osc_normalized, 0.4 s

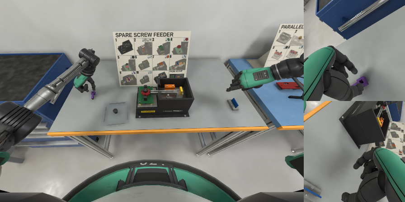R 439 -402 1029, 40 -9 -91, -1 99 -11, 36, tips 15 11 125, 15 82 125, 6 43 74, -10 40 66, -21 39 60. L 523 361 939, 2 -8 -100, 20 -98 8, 11, tips 15 -28 124, 15 -66 126, 6 -43 74, -10 -40 66, -21 -39 60. Base. Head 0 52. Camera 86 0 1414, 60 0 -80, 0 -100 0

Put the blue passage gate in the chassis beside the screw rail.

[-0.031, -0.281, -0.321, 0.138, 0.148, 0.037, 0.25, 0.000, 0.000, 0.000, 0.000, 0.000, 0.000, 0.000, 0.000, 0.000, 0.000, 0.000, 0.000, 0.000, 0.000, 0.000, 0.000, 0.000, 0.000, 0.000, 0.000, 0.000, 0.77, 0.000, 0.000, 0.000, 0.000, 0.000, 0.000, 0.000, 0.000, 0.000, 0.000, 0.000, 0.000, 0.000, 0.000, 0.000, 0.000, 0.000, 0.000, 0.000, 0.000]
